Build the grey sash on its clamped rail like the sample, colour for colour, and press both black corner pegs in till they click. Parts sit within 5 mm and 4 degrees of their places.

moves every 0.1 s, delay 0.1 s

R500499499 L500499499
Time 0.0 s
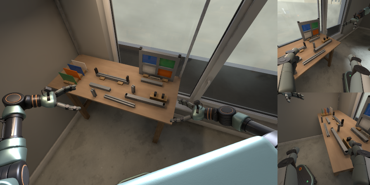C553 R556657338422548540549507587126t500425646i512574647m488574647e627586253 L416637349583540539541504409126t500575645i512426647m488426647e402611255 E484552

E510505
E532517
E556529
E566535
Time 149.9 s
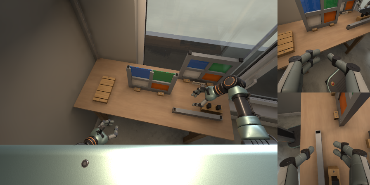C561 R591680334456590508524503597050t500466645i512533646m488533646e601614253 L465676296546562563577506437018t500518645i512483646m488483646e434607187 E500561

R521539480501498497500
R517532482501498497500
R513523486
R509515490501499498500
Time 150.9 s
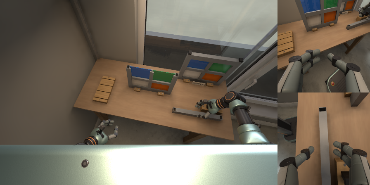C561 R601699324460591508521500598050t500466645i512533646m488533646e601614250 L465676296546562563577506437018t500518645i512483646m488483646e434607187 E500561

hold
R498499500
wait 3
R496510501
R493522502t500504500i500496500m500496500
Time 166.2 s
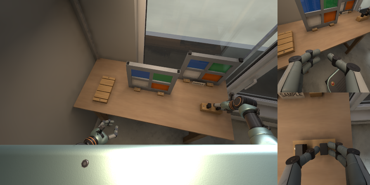C561 R641701332508595532597499477022t500480644i512519645m488519646e606611248 L465676296546562563577507437018t500518645i512483646m488483646e434607187 E500561

hold
Rt500504500i500497500m500497500
Rt500505500m500496500
Rt500505500i500496500m500496500
Rt500505500i500496500m500496500
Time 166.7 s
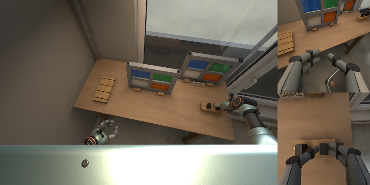C561 R640701332508595532597499477023t500480645i512520646m488520646e606611248 L465676296546562563577507437018t500518645i512483646m488483646e434607187 E500561

Rt500505500m500496500
Rt500502500i500496500m500496500
Rt500506498i500496499m500496499
Rt500520490i500486494m500485494
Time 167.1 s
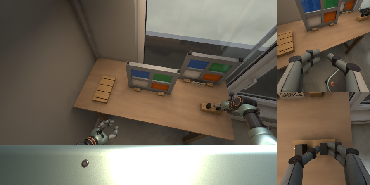C561 R641701332508594532597499477017t500483646i512517646m488517647e606611248 L465676296546562563577507437018t500518645i512483646m488483646e434607187 E500561

Rt500531481i500477489m500476488
Rt500533479i500474487m500473487
Rm500473487
Rt500532481
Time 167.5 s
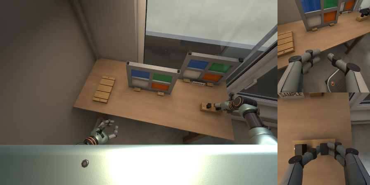C561 R641701332508595532597499477013t500486644i512516646m488516646e606611248 L465676296546562563577507437018t500518645i512483646m488483646e434607187 E500561

Ri500474487
Rt500531481
hold
R499497499
R499488499
R499479500
R498474500
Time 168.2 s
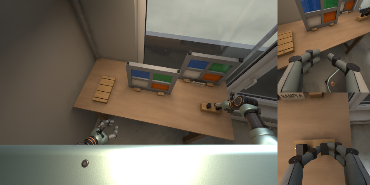C561 R641698332509594532597499477013t500486644i512516646m488516646e607611247 L465676296546562563577507437018t500518645i512483646m488483646e434607186 E500561

R496472500499500500500
R487470504497499499500
R477467510496499498500
R469465514496499498500
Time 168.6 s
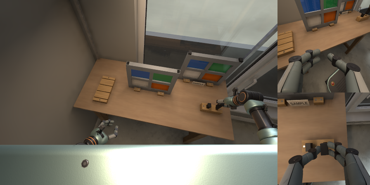C561 R637687333509595529597497478013t500486644i512516646m488516646e611608243 L464676296546562563577507437018t500518645i512483646m488483646e434607187 E500561

R465462516
R463461517
R462461517500499500500
R463462516
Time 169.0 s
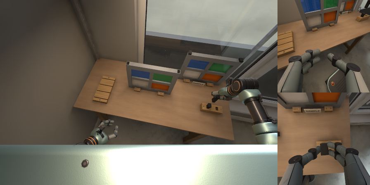C561 R624672340511596527597495478013t500486644i512516646m488516646e610609245 L465676296546562563577507437018t500518645i512483646m488483646e434607186 E500561

R462462517501499500500
R461463517
R461464517501500501500
R461465517502500501500
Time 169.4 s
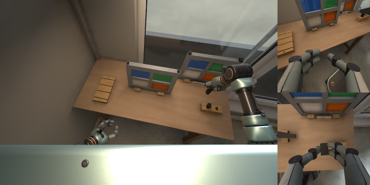C561 R607655348510595528598496479013t500486644i512516646m488516646e601613253 L465676296546562563577507437018t500518645i512483646m488483646e434607187 E500561

R459465518
R459467518501499500500
R459468518501499500500
R457469519
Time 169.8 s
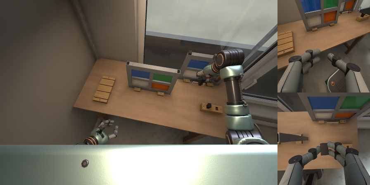C561 R590642356510595530598496480013t500486644i512516646m488516646e587617265 L465676296546562563577507437018t500518645i512483646m488483646e435607186 E500561

R456470519502500501500
R455473519
R458477518
R460482517501500500500
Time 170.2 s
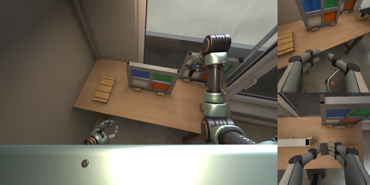C561 R573631365509594532598498480013t500486644i512516646m488516646e567616278 L465676296546562563577506437018t500518645i512483646m488483646e435607186 E500561

R467489513
R476497510501502500500
R485502506
R493503502501502500500t500531482i500473487m500472486
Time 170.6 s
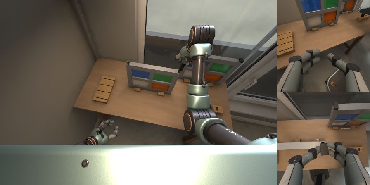C561 R563629369510594532598498478013t500486644i512516646m488516646e557614282 L465676296546562563577506437018t500518645i512483646m488483646e435607186 E500561

hold
hold
hold
hold
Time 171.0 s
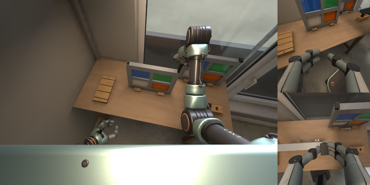C561 R562630370510594533597498477013t500486644i512516646m488516646e554614282 L465676296546562563577506437018t500518645i512483646m488483646e435607186 E500561

hold
hold
R501499499
R502499499
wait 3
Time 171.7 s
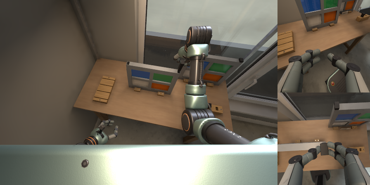C561 R562630370510594533597498477013t500486644i512516646m488516646e555614282 L465676296546562563577506437018t500518645i512483646m488483646e435607186 E500561

R501500499500501498500
R501501499500501497500
R500503499500501497500
R500503498500501497500
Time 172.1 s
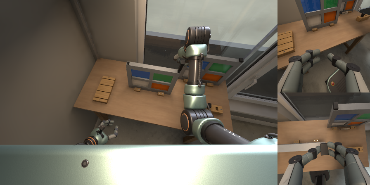C561 R562630370513594533597495476013t500486644i512516646m488516646e553614282 L465676296546562563577506437018t500518645i512483646m488483646e435607186 E500561

R501502498
hold
hold
hold
Rt500530483
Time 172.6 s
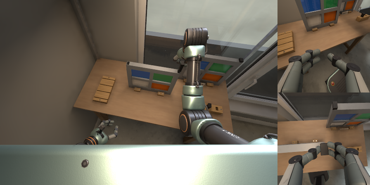C561 R563631370515593532597493475013t500486644i512516646m488516646e552615281 L465676296546562563577506437018t500518645i512483646m488483646e435607186 E500561

R500499499
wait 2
R500502499
R499506499500501501500
R499507499
R500506499
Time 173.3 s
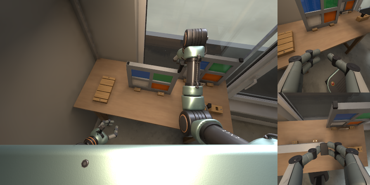C561 R562633370515594532597494475013t500486644i512516646m488516646e553615281 L465676296546562563577506437018t500518645i512483646m488483646e435607186 E500561

R500505499
R500504499
R500502499
hold
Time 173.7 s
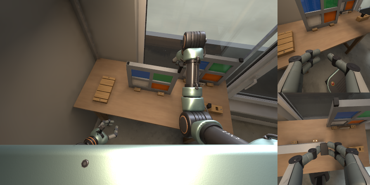C561 R562635370514594532596494474013t500486644i512516646m488516646e553615280 L465676296546562563577506437018t500518645i512483646m488483646e435607186 E500561

hold
hold
R500509499
R500518499
R500523498
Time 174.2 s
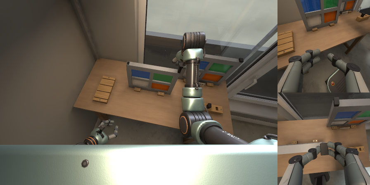C561 R562638370514594532596494474013t500486644i512516646m488516646e553616279 L465676296546562563577506437018t500518645i512483646m488483646e435607186 E500561

R501519498
R501515499
R500511499
hold
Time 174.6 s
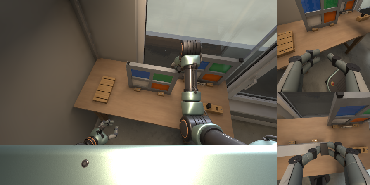C561 R562645370514594532596494474013t500486644i512516646m488516646e553617277 L465676296546562563577506437018t500518645i512483646m488483646e435607186 E500561

hold
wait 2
Rt500516493i500485494m500485494
Rt500499500i500499500m500499500
Rt500499500i500501500m500501500
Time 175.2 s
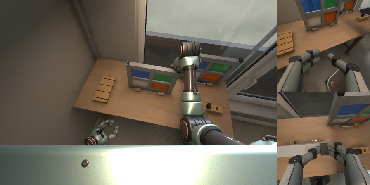C561 R562646370514594532596494474014t500486644i512516646m488516646e553618276 L465676296546562563577506437018t500518645i512483646m488483646e435607186 E500561

Rt500498500i500503500m500503500
R500501499t500498500
hold
Rt500498500i500501500m500501500
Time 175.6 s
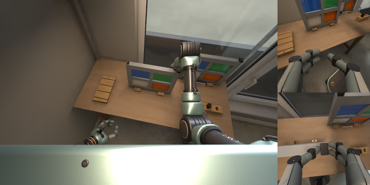C561 R562646370514594532596494474019t500483644i512520646m488520646e553618276 L465676296546562563577506437018t500518645i512483646m488483646e435607187 E500561

Rt500497501
R500497499499500499500i500499500
R500491499499500498500t500497501i500499500
R500488501499501496500t500497501
R501490501499502495500i500501500
R500493501499502495500t500501500i500499500m500499500
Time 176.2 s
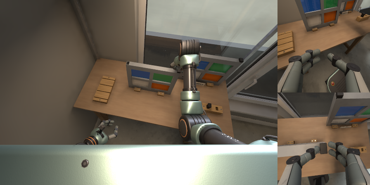C561 R562644370518593531596490474022t500480645i512519646m488520646e551616278 L465676296546562563577506437018t500518645i512483646m488483646e435607186 E500561

R500496500499501495500t500508497i500495498m500494498
Rt500502500i500499500m500498500
Rt500509497i500493498m500493498
Rt500499501i500500501m500500501
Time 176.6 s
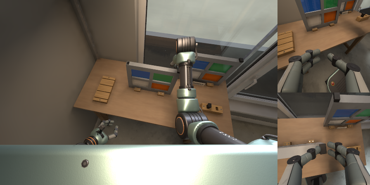C561 R563642371523593529595485473015t500484644i512516645m488517645e549615279 L465676296546562563577506437018t500518645i512483646m488483646e435607186 E500561

Rt500507498i500494499m500494499
Rt500500502i500499501m500498501
Ri500498501m500497501
Rt500500502i500498501m500498501
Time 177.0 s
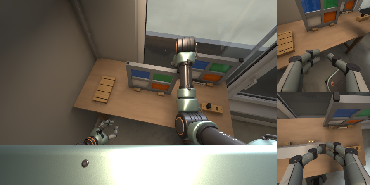C561 R563642371523593529595485473007t500488643i512513645m488513645e549615279 L465676296546562563577506437018t500518645i512483646m488483646e435607186 E500561

Rt500502500i500499500m500498500
Rt500514494i500489496m500489496
R500500499t500503499i500498499m500498499
R501504499t500508496i500493497m500493497
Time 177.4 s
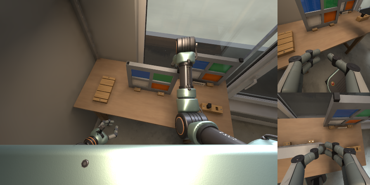C561 R563642371523593529595485473000t500494642i512508644m488507645e549615279 L465676296546562563577506437018t500518645i512483646m488483646e435607186 E500561

R501508500t500493503i500504502m500504502
R501512500t500494503
R501516500m500506504
R501520501m500507504
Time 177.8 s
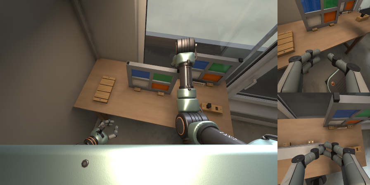C561 R563643372524592530595484472000t500492643i512510646m488506643e549616280 L465676297546562563577507437018t500518645i512483646m488483646e435608188 E500561

R502523502t500500501i500499500m500504503
R502524502t500503499i500496498m500501501
Rt500505498i500493497m500498501
Rt500505498m500496501
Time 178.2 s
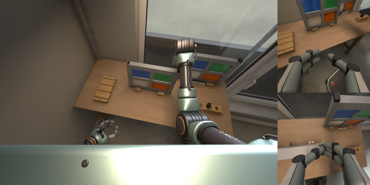C561 R564644374524592531595484472000t500495642i512508645m488508642e551616282 L465676297546562564577507437018t500518645i512483646m488483646e436608189 E500561

Rt500506498i500494498m500495502
Rt500506498i500494498m500495502
hold
R500519501t500503499i500496499m500497503
R499512500t500502499i500497499m500498503
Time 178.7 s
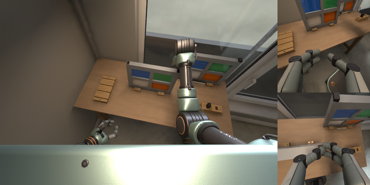C561 R564644374524592530595484472000t500498641i512505644m488505640e550616282 L465676297546562564577507437018t500518645i512483646m488483646e435608189 E500561

R499505499i500498499
R498499499t500498501i500501500m500501504
R498495498t500492502i500506501m500507504
R498495498t500481503i500516502m500516504
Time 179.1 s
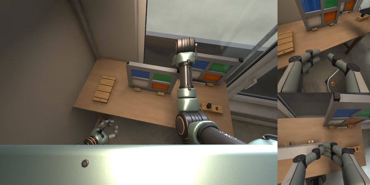C561 R563643371523593529595484473000t500495643i512507645m488507644e549615279 L465676296546562563577506437018t500518645i512483646m488483646e435607186 E500561

R500496498t500482503i500515502m500516503
Rm500511502
hold
Ri500502500
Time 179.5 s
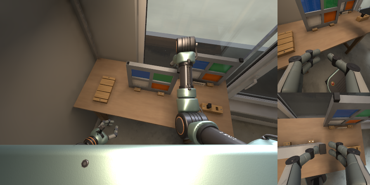C561 R563642371523593529595485473027t500477645i512521647m488521647e549615279 L465676296546562563577506437018t500518645i512483646m488483646e435607186 E500561

hold
R500500499501500502500
R500499498501499504500
R501500497501498506500
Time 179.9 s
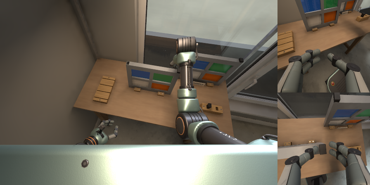C561 R563643371522593530595486473028t500477646i512522647m488522647e549616279 L465676296546562563577506437018t500518645i512483646m488483646e435607186 E500561

R501501497501497506500
R501503497501498506500
R501505497502498506500
R501507498502498506500
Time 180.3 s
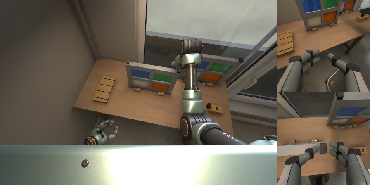C561 R562644370513594532597495476028t500477646i512522647m488522647e553617278 L465676296546562563577506437018t500518645i512483646m488483646e435607186 E500561

R500509498
R500507498500499502500
hold
hold
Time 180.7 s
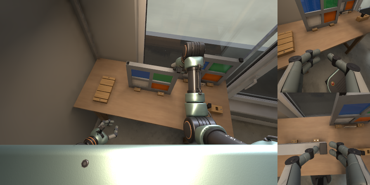C561 R563646370508594533597500478027t500477645i512522647m488522647e557618276 L465676296546562563577506437018t500518645i512483646m488483646e435607186 E500561

Rt500504500i500496500m500496500
Ri500495500m500495500
Rt500504500m500495500
Rt500504500i500495500m500495500
Rt500504500i500495500m500498500
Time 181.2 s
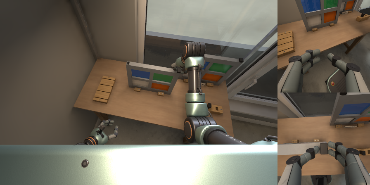C561 R563646370507594533597500478021t500480645i512518647m488518647e557618276 L465676296546562563577506437018t500518645i512483646m488483646e435607186 E500561

Rt500504500i500499500m500500499
Rt500503499i500497499m500496499
Rt500510496i500491497m500490497
Rt500518492i500484494m500483494
Rt500520491i500483493m500483493
Rt500520491m500483493
